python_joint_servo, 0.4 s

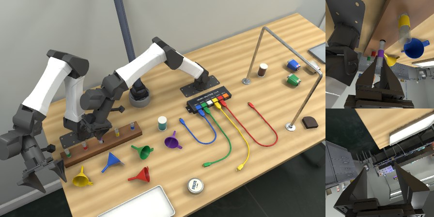R joints -52 -20 128 35 47 -26, 310 -455 140, 81 8 -58, 7 97 23, 75. L joints 81 42 61 40 93 5, 157 -252 81, 15 -58 -80, 97 26 -1, 14. Camera 839 -320 1076, -54 29 -79, 47 88 0
right.servo_j([-0.912, -0.351, 2.241, 0.611, 0.813, -0.460])
right.gripper.move(0.075)
left.servo_j([1.407, 0.737, 1.064, 0.700, 1.626, 0.084])
left.gripper.move(0.014)

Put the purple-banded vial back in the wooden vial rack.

left.servo_j([1.407, 0.729, 1.078, 0.694, 1.626, 0.085])
left.gripper.move(0.012)
